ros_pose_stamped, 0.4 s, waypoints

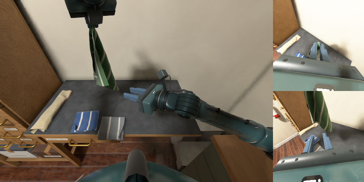R 429 26 1085, 53 81 -26, 83 -55 -5, 30. L 523 142 1303, 71 34 -61, 43 -91 0, 11. Base. Head 0 42. Camera 113 0 1380, 74 0 -67, 0 -100 0
right_pose: {position: {x: 0.4289, y: 0.0256, z: 1.0845}, orientation: {x: -0.706, y: -0.362, z: -0.528, w: 0.303}}
right_gripper: {position: 0.0297}
left_pose: {position: {x: 0.5235, y: 0.1423, z: 1.3032}, orientation: {x: -0.877, y: -0.195, z: -0.429, w: 0.098}}
left_gripper: {position: 0.0108}
base: {forward: 0.0000, left: 0.0000, turn_left: 0.000}
head: {pan: 0.001, tilt: 0.735}

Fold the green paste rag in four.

right_pose: {position: {x: 0.4516, y: 0.0619, z: 1.0886}, orientation: {x: -0.629, y: -0.370, z: -0.528, w: 0.435}}
left_pose: {position: {x: 0.5238, y: 0.1424, z: 1.3031}, orientation: {x: -0.877, y: -0.195, z: -0.429, w: 0.098}}
left_gripper: {position: 0.0055}
